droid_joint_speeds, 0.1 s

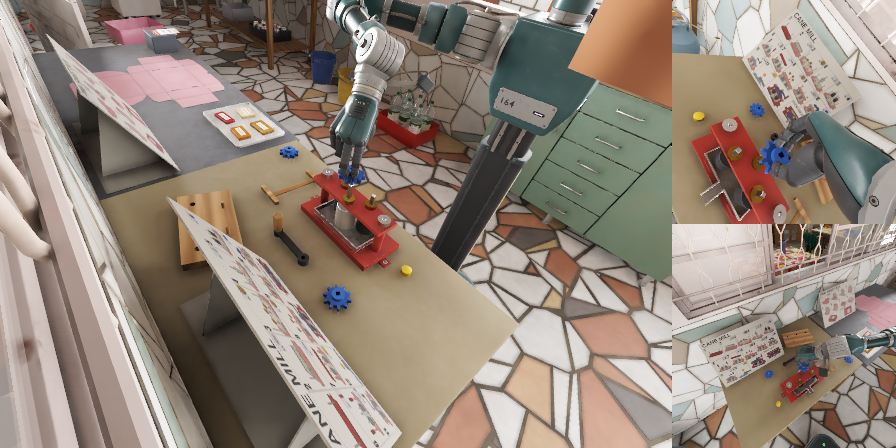R joints 102 66 -103 123 68 -58 44, 503 -167 200, 0 -1 -100, 94 35 -1, 20, tips 14 28 124, 24 62 125, 6 63 125, -10 43 56, -22 41 51. Torso joints 711. Base. Camera 976 153 592, -57 -42 -71, -67 74 11

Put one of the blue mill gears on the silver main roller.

[-0.05, 0.01, -0.02, 0.01, -0.03, 0.05, -0.02, 0.95, 0.000, 0.000, 0.000, 0.000, 0.000, 0.000, 0.000, 0.000, 0.000, 0.000, 0.000, 0.000, 0.000, 0.000, 0.000, 0.000, 0.000, 0.000, 0.00]
